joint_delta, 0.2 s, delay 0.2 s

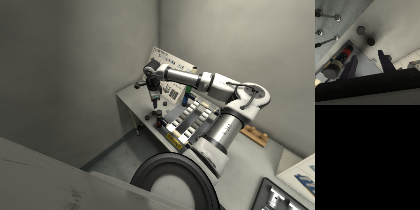R joints 36 98 -88 117 -81 88 -40, 638 165 137, -1 -1 -100, 86 51 -1, 54. Torso joints 683. Base. Camera 243 22 620, 61 19 -77, 29 -96 0

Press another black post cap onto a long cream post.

R481453428482426452431500 B500500500
